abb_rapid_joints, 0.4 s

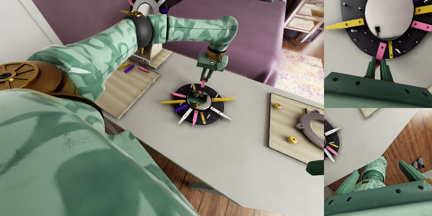R joints 122 43 -73 129 -110 129 -136, 384 -155 256, 0 0 -100, 0 -100 0, 110. L joints 101 34 -89 74 119 -105 103, 634 230 57, -1 0 -100, -49 87 0, 13. Torso joints 172. Base. Head 48 57. Camera 193 52 455, 36 40 -84, 74 -67 0
T_ROB_R: MoveAbsJ [122.1,42.8,-73.5,128.9,-110.4,129.4,-135.8], vmax, fine, tool0;
T_ROB_R: g_MoveTo 110.0;
T_ROB_L: MoveAbsJ [100.7,34.2,-88.6,74.2,119.3,-105.3,102.6], vmax, fine, tool0;
T_ROB_L: g_MoveTo 13.3;
Set_torso [172.4];
Set_base [0.0,0.0,0.0];
Set_head [47.9,57.1];

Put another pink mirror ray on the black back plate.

T_ROB_L: MoveAbsJ [98.8,33.7,-88.4,72.9,117.2,-103.4,100.9], vmax, fine, tool0;
T_ROB_L: g_MoveTo 0.2;
